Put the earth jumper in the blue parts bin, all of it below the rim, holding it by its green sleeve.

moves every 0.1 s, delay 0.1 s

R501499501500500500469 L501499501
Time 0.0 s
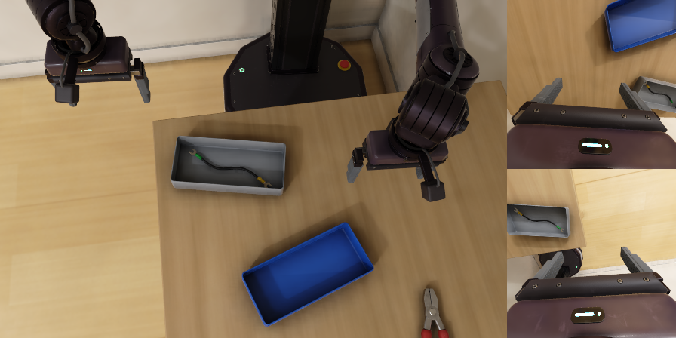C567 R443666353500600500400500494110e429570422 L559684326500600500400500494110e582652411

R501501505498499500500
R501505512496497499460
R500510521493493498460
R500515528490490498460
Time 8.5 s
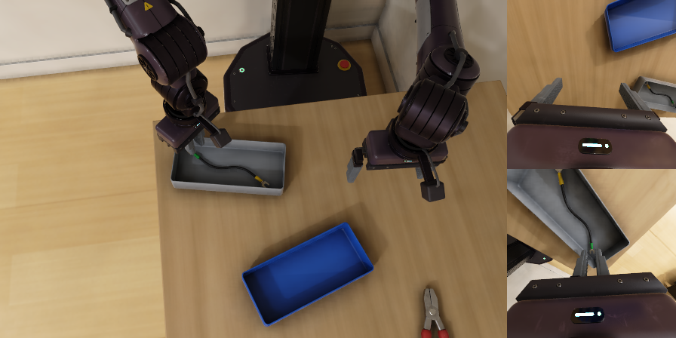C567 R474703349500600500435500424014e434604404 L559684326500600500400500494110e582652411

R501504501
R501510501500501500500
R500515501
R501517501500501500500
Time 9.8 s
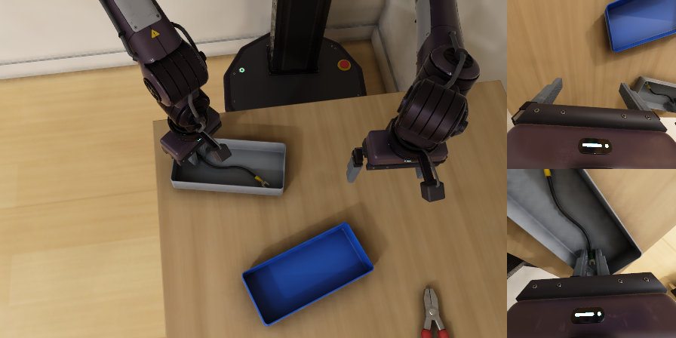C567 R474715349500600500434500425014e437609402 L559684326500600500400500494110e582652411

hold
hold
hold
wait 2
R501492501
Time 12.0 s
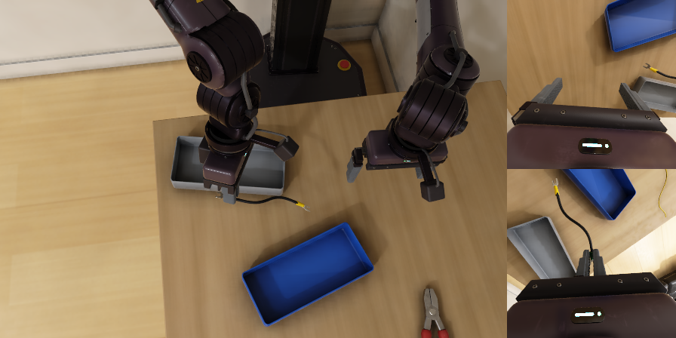C567 R494684314499595468474469409006e451595392 L559684326500600500400500494110e582652411

R523496462489486503500
R523496463489486502500
R523496463489486502500
R522496465489486503500
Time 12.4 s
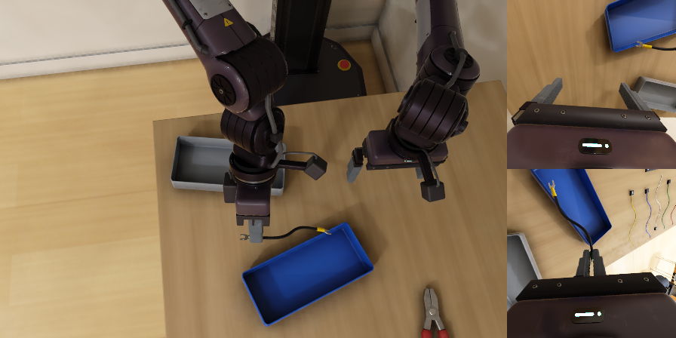C567 R505682297504588453496453412006e461596387 L559684326500600500400500494110e582652411

R520496469490487503500
R515497478492491502500
R510498486495494501500
R505498494497497500500
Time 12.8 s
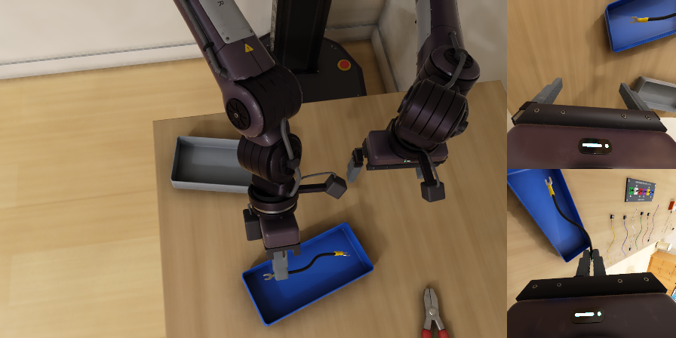C567 R514681283511581443514442420006e470600384 L559684326500600500400500494110e582652411

hold
hold
R500499502
hold
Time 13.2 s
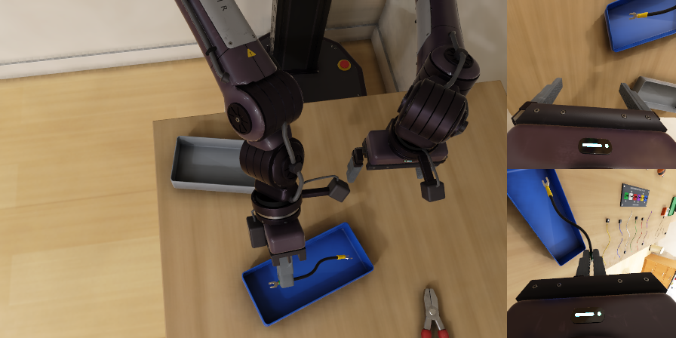C567 R515681281512580441516440422006e470600384 L559684326500600500400500494110e581652411

R500503502
R501510502
R501520502
R500530501e515519496
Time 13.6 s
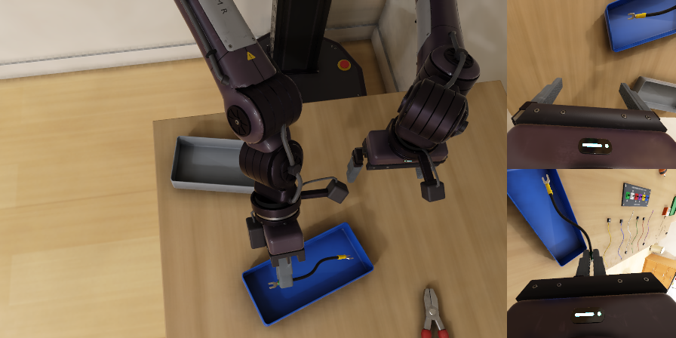C567 R515683281512580441516440422006e471602384 L559684326500600500400500494110e582652411

R500537501
R501539502
R500538503
R500531503500500500500
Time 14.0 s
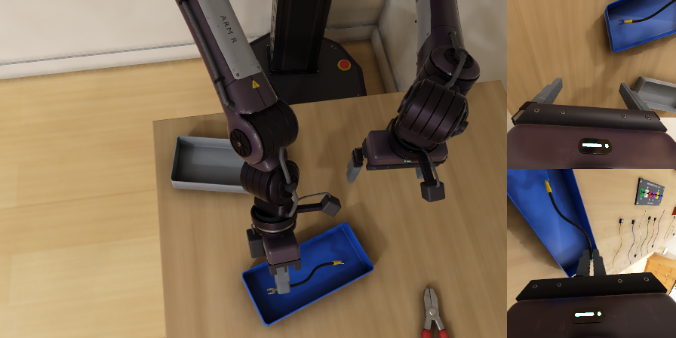C567 R515699281512580441516440422006e476611384 L559684326500600500400500494110e582652411

R500523502
R500515502
R501508503
R500503503
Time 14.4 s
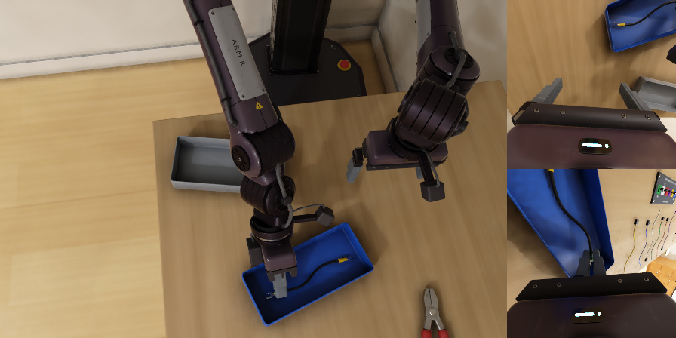C567 R515711281513580441516440422006e481620385 L559684326500600500400500494110e582652411

hold
hold
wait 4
R500497503
hold
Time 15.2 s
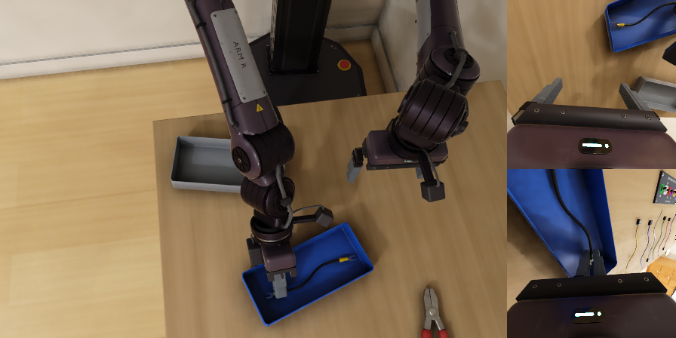C567 R515712281513580441516440422006e482621385 L559684326500600500400500494110e582652411

hold
hold
R500499502500500500512
hold
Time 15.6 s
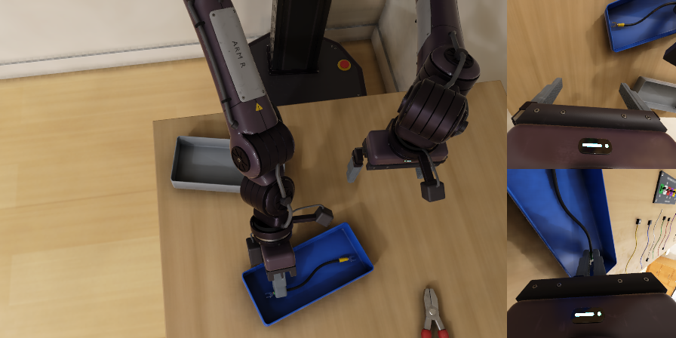C567 R515712281513580441516440422006e481620385 L559684326500600500400500494110e582652411

hold
hold
hold
hold
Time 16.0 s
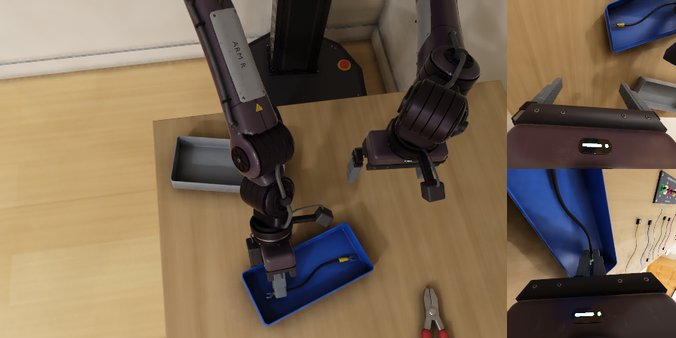C567 R515712281513580441516440422007e481620385 L559684326500600500400500494110e582652411

hold
hold
R500496503
R500491505
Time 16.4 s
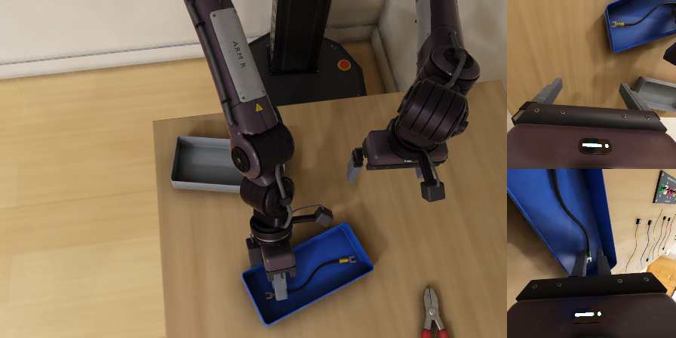C567 R515712281513580441516440422018e481620385 L559684326500600500400500494110e582652411

R499482508
R498474510
R498468512500500500512e482474500
R498463514
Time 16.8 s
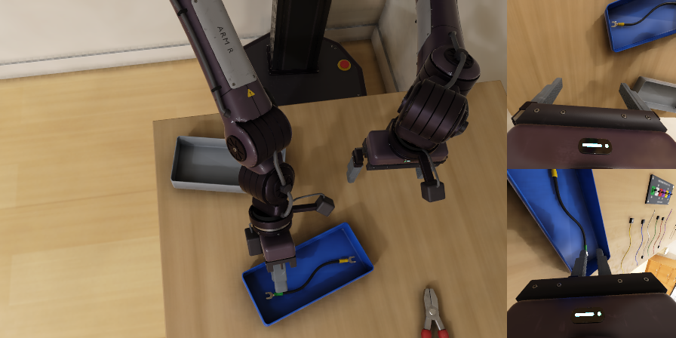C567 R514703284513580441516440422018e474614384 L559684326500600500400500494110e582652411

R498462514500500500526
R499467512
R499475509501500500531
R500483506
